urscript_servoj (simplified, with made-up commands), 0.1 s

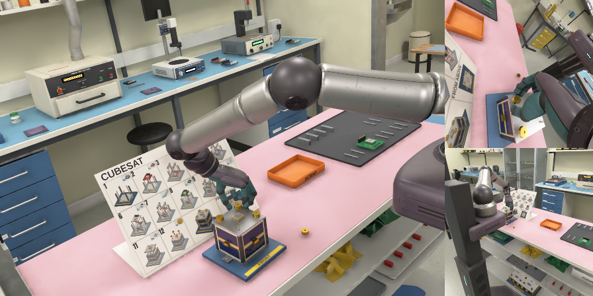R joints -48 75 -35 51 16 93 146, 534 246 987, 0 -1 -100, -54 -84 1, 28, tips 15 26 124, 24 68 126, 6 69 126, -10 40 66, -21 39 60. Torso joints 852. Base. Camera -223 833 1585, 73 -55 -41, -64 -75 -14
servoj([-0.8434, 1.3134, -0.6118, 0.8982, 0.2796, 1.6186, 2.5421])
rq_move(181)
set_thumb([0.015, 0.026, 0.124])
set_index([0.024, 0.068, 0.126])
set_middle([0.006, 0.069, 0.126])
set_ring([-0.010, 0.040, 0.066])
set_little([-0.021, 0.039, 0.060])
set_torso([0.852])
set_base([0.000, 0.000, 0.0000])

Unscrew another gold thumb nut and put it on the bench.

servoj([-0.8442, 1.3133, -0.6121, 0.8982, 0.2776, 1.6178, 2.5385])
rq_move(209)
set_thumb([0.015, 0.030, 0.125])
set_index([0.024, 0.061, 0.126])
set_middle([0.006, 0.063, 0.126])
set_little([-0.021, 0.039, 0.059])
